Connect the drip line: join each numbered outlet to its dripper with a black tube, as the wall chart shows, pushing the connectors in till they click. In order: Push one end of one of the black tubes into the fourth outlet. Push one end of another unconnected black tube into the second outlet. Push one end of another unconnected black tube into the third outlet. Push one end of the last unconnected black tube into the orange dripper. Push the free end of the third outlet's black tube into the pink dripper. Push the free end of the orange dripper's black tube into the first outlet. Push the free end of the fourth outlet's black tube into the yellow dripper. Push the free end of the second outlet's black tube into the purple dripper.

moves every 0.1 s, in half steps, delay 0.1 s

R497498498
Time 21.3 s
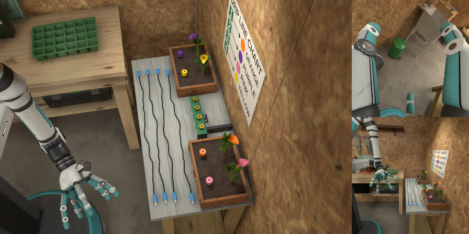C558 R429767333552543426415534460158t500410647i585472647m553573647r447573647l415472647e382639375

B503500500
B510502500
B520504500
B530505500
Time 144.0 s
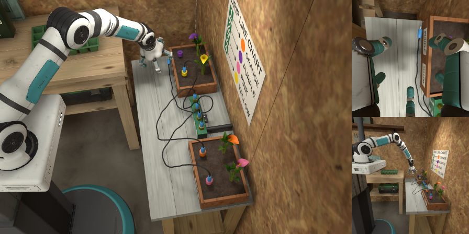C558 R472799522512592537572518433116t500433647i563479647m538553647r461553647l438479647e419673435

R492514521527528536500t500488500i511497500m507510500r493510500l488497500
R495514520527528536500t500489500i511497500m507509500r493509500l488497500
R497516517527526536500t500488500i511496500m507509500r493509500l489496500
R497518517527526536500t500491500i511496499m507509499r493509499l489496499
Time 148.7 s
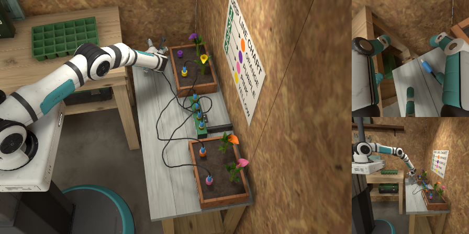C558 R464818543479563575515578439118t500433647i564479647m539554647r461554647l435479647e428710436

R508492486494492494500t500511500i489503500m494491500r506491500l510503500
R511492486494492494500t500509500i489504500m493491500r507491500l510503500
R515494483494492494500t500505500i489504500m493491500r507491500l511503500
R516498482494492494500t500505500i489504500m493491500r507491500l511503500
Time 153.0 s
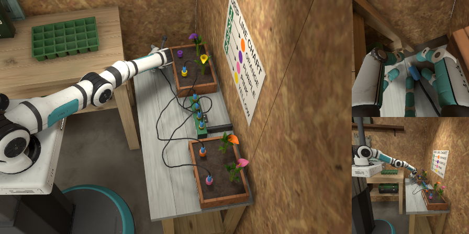C558 R468829547477573564532568434044t500470647i529490647m518524647r482522646l471490647e423744432

R496504495t500511499i488504499m492490499r507493500l511504499e495512497
R496500495t500511500i488504500m498499500r501501500l512504500
Rt500501499i497501498m496497497r504499498l503501498
Rt500502497i494502495m492493494r507495495l506502495
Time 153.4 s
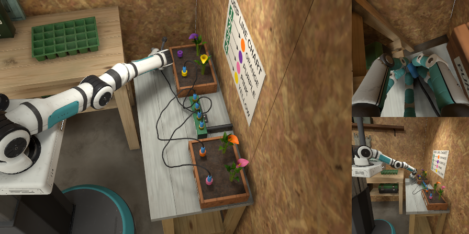C558 R468830547477573564532568434023t500483647i517494647m514515648r486514647l483495647e423746432

Rt500505494i490503491m488487490r512489491l510503491
Rt500508494i489504491m487487490r512488490l511504491
Ri492503494r512491492l508503494
Rt500504498i494502496l506502496
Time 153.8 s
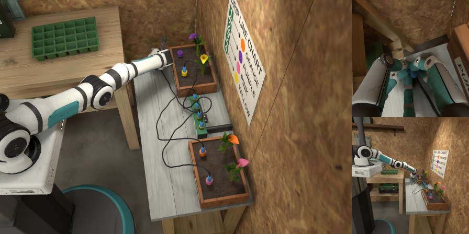C558 R467830547477573564532568434015t500487642i509497641m513510644r487509643l491497641e423746432

Ri495502497m488492493l505502497
Rt500503499
hold
hold
Rt500503498
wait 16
R496484495e509448515
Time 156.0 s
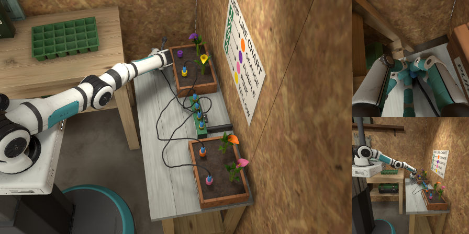C558 R468830547477573564532568434014t500488642i509497641m513510644r487509643l491497641e423746432

R496474495e515416521
R496458495495498497500
R494442494482490491500
R498418496472480480500
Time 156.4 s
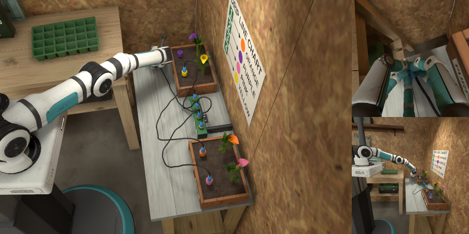C558 R467825547478575562534566432014t500488642i509497641m513510644r487509643l491497641e425732435

R499420494469474467500
R503430492470470458500
R504436490472468454500
R506440490475468454500
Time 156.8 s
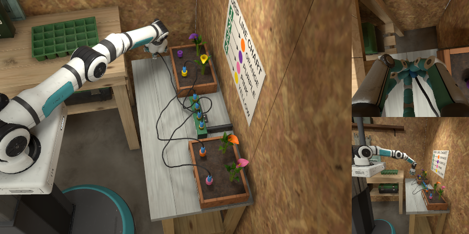C558 R469810546489591541561539431014t500488642i509497641m513510644r487509643l491497641e422718440

R509442489475468454500
R514448485475468454500
R517454485476468452500
R523460486476468452500
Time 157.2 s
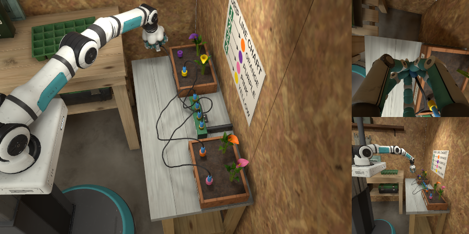C558 R472799543513596525583503444014t500488642i509497641m513510644r487509643l491496641e417705444

R527468486475468454500
R533476485473470453500
R538484488474470451500
R541490490476468452500
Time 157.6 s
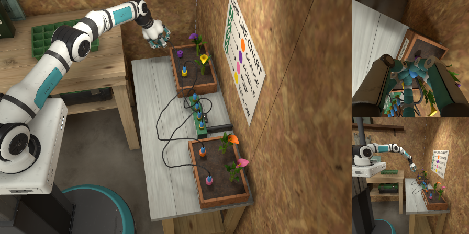C558 R480793540541590514588465468014t500488642i509497641m513510644r487509643l491496641e412700446

R545498493475468454500
R548504495473468453500
R550510498473468453500
R546516502479472458500
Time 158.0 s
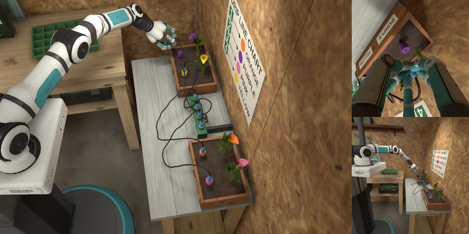C558 R491793539566575511575434498014t500488642i509497641m513510644r487508643l491496641e410704447

R523532500488484474500
R504538498
R495522497
hold
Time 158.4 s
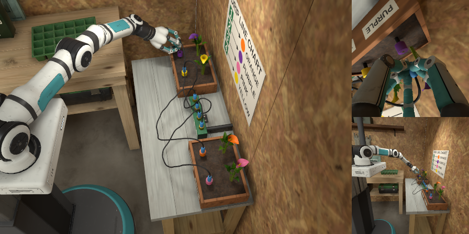C558 R496800540575565512564424510014t500488642i509497641m513509644r487508643l491496641e409715448

hold
R498498496
hold
hold
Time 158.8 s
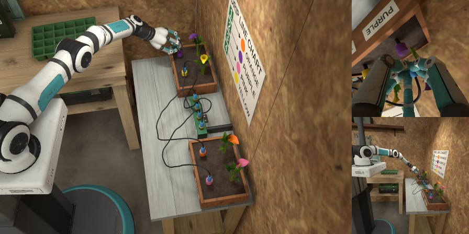C558 R496800540575565513564424510014t500488642i509497641m513509644r487508643l491496641e409716448

hold
hold
R498494496
hold
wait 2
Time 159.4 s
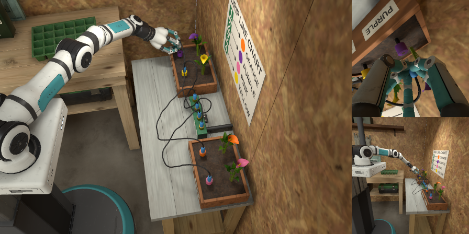C558 R496800540575564513564424510014t500488642i509497641m513509644r487508643l491496641e409716448

hold
R500506496495500504500
R501514498492500509500
R499514497495500508500
R498508496
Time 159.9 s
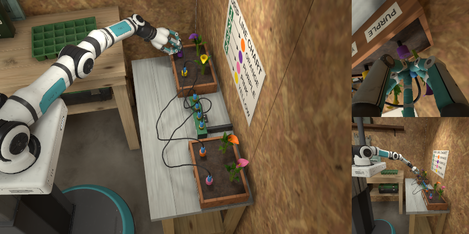C558 R496802540573568510567427513013t500488642i509497641m513509644r487508643l491496641e409723447

R501504494
R503504492e497550489
R500502493e496546491
R494502494e494534494
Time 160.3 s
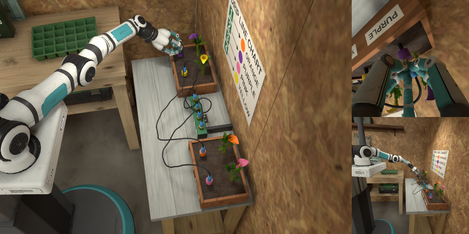C558 R497804540572569510568427513014t500488642i509497641m513509644r487508643l491496641e409732445

Re495518497
R495500492
hold
hold
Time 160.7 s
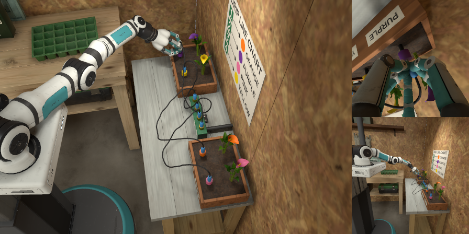C558 R497804540572569510567427513014t500488642i509497641m513510644r487508643l491497641e409737444

R494502494e500484504
R493506493t500505497i492502495m487490491r513492492l508503495e501472506
R494506491t500511493i484505488m482483483r518485484l516505488e501472506
R494508491t500514490i480506484m479480478r521481480l520507484
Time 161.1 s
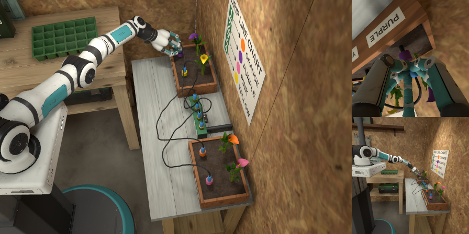C558 R497805540572568510567427513013t500488642i509497641m513509644r487508643l491497641e409734445

R494510491
R496512491i480506484r521481480
hold
hold
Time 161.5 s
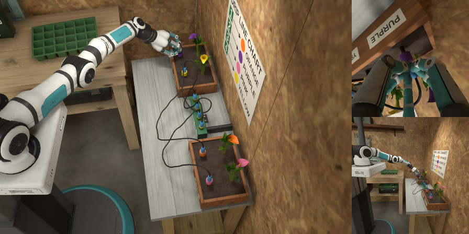C558 R496806540573568510567427513011t500491640i509498640m512509643r487508643l491498640e409733445

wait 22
Ri481505485m481480480r519480481
Rt500504497i489503492m486487488r514487488l512503492
Rt500493503i503498502m496500498r504500499l497498501
Rt500486506i514495506m503509503r497509503l487495506
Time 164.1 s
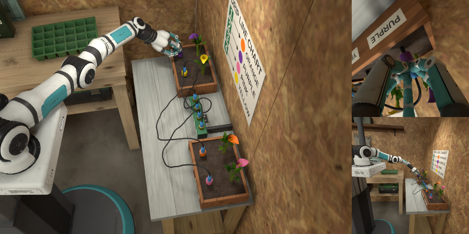C558 R496806540573568510567427513011t500490641i509498640m513509643r487508643l491497640e409734445

Rt500487505i516494507m503510503r496511504l486495506
Ri512496505m503511503r497512504l488497505
R499494494500498500500m501509502r499510503
R500492496501494498500m499503501r502504501
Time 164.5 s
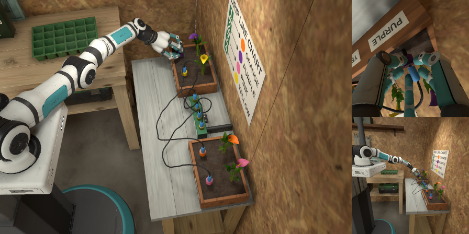C558 R497807540572569510567427513033t500476646i522493646m515519646r483519647l478493646e409735445

R498492492504488498500m499499500r502500499
R495490490506484499500r502498499
R493492489504484500500
R494482491502490501500
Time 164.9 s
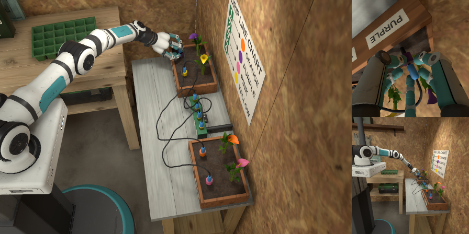C558 R497806540572567519565426517034t500476646i523493647m515520647r485521647l477493646e411718447

R493464496
R493464496
hold
R498494496
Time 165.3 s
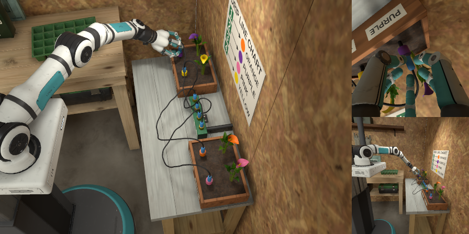C558 R496801539571567521565426519033t500476646i523493647m515520647r486519646l477493646e412708447

Rm499499500
Rt500503500i496501500m497496500r502497500l503501500
Rt500507500i493502500m495494500r504494500l507502500
Rt500510500i490503500m494492500r506492500l510503500
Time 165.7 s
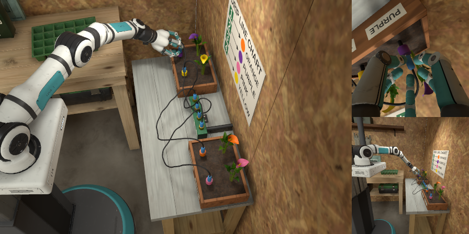C558 R496801539571568521565426519029t500477646i522493647m514518647r487518646l478493647e412707447

Rt500511500i490504500m495493500r507491500l511504500
Rt500504501i495502500r503496500l505502500
Rt500504500i495502499m496496499r503496499l505502499
Rt500504498i493502497m494493496r506493496l507502497
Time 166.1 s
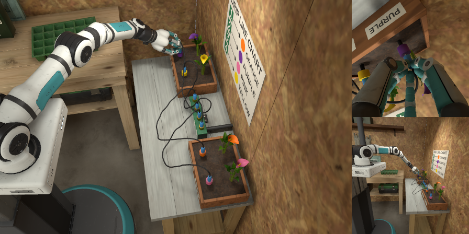C558 R496801539571567521565426519013t500487647i513496647m510512648r491512648l487496647e412707447

Rt500501500i499500500m497498499r502498499l501500500
R498504496t500502499i496501498m496495497r504496497l504501498
R498510496t500507496i490503494m491490493r508490493l510503494
R498514496t500501500i499500500m498498499r502498499l501500500
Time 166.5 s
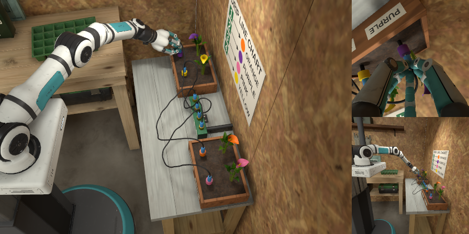C558 R496801539571567521565426519011t500488647i511497647m509511648r491511647l489497646e412708447

R498516496t500504498i494501497m494493496r506494496l506501497
R498520496t500504498i493501496m494492495r506492495l507501496
R499526494t500500501i500499500m498497499r502497499l500499500
R497528493t500500501m498496499r503497499
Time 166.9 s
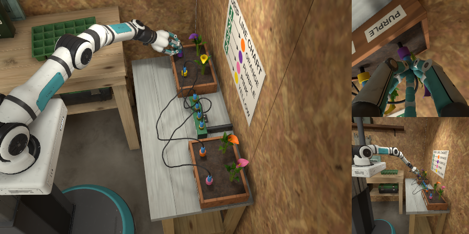C558 R496803540571567521564426519010t500490646i509498646m508512648r491511647l490498646e411710447

R495530492r504496499
R497530493m497493497r505494497
Rt500501499m494491495r507491496
Rm493490494r509490495
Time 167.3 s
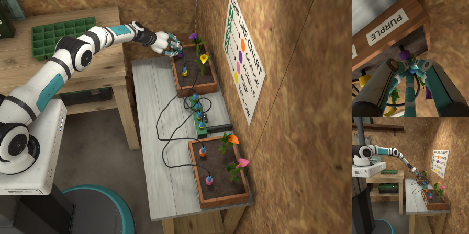C558 R495804540572566521564425518016t500489647i511497647m511514650r488515650l489497647e411712447

Rm492489494r510489494
Rt500500499i500499500m492489494l500499500
R500518493t500496500i503498500m494492493r509491493l497498500
R500512493t500493500i507497500m496495493r508494493l493497500
R498510492t500490500i510496500m498499493r505498493l491496500
R494506491t500489500i511496500m500503493r502502493l489496500
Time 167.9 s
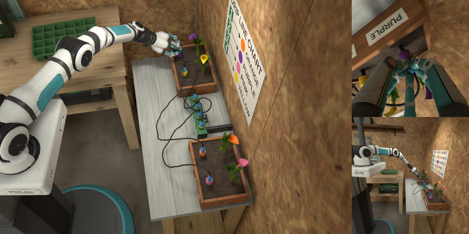C558 R496804540572566521564425518017t500485647i513496646m511513648r489514648l487496646e411712447

R493502493t500489500i512496500m503506494r499506494l488496500
Rt500489500i512496500m505509496r495509496l488496500
Rt500491500m506510498r494510498l491497500
Rm505508504r493508503
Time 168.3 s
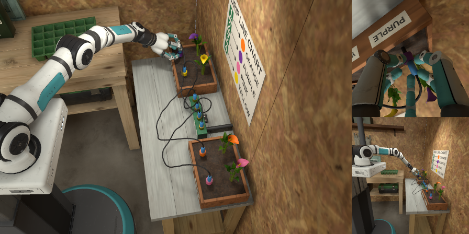C558 R495806539571567521565426519034t500472647i526492646m514519641r488519642l474491646e411711447

Rm503504505r495505505
R492494495r496502505
R459488486r497501503
R425478477t500499500i502499500m501501501r498501501l498499500
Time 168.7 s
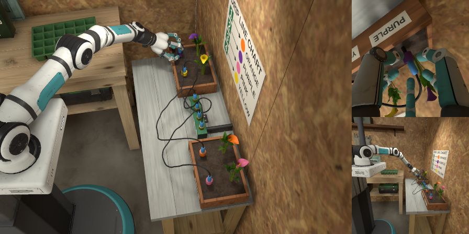C558 R495805539571568521565426519051t500466647i531490646m519527646r481528646l469490646e411710447

R409458476t500495500i505498500m503504501r497504500l495498500
R409442479t500492500i509497500m505507500r496506500l492497500
R415428482t500489500i511497500m507509500r494508500l489497500
R418422484t500489500i511496500m507510500r494509500l488497500
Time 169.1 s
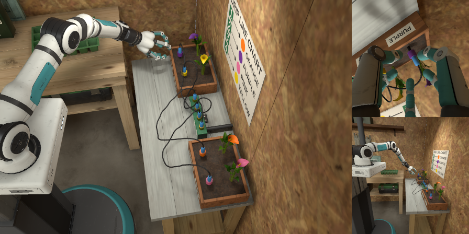C558 R477797535571567521564426519059t500462647i535489646m522530647r478530647l465488646e403690447

R426422487m505507500
R435426488
R451438491l498499500
R466452493i501500500
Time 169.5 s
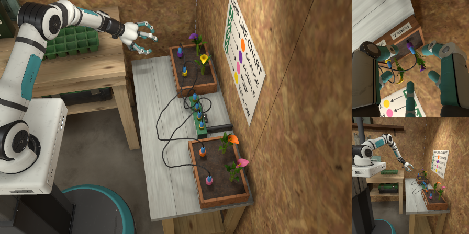C558 R461782532571567522565426519080t500452647i546485646m528539646r472539647l454485646e395673443

R482472496
R493488496
hold
hold
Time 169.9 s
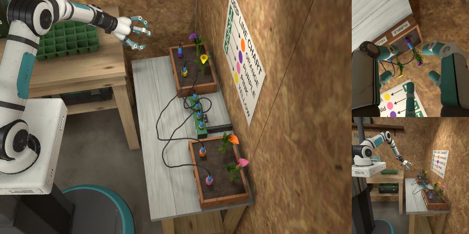C558 R457775531571567521565426519082t500451647i546485646m529540646r472539647l453485646e392668441

hold
hold
hold
R501500498
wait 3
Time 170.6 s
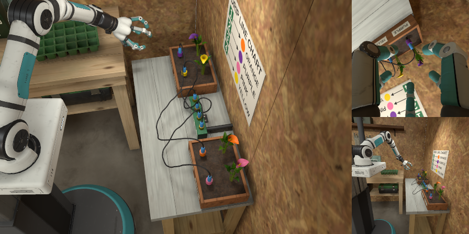C558 R457775531571568521565426519082t500451647i546485646m529540646r472539647l453485646e392668441

hold
hold
hold
hold
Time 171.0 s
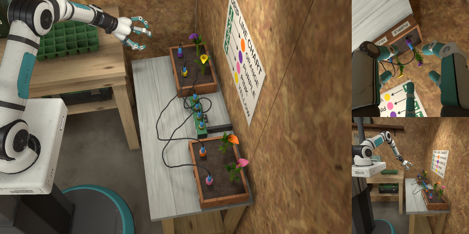C558 R457775531571568521565426519082t500451647i546485646m529540646r472539647l453485646e392668441

hold
hold
hold
hold
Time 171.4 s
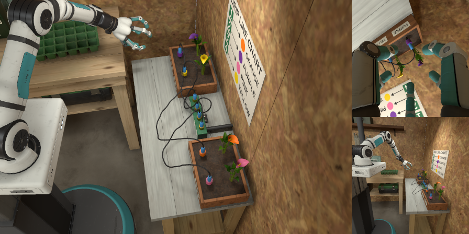C558 R457775531571568521565426519082t500451647i546485646m529540646r472539647l453485646e392668441

done
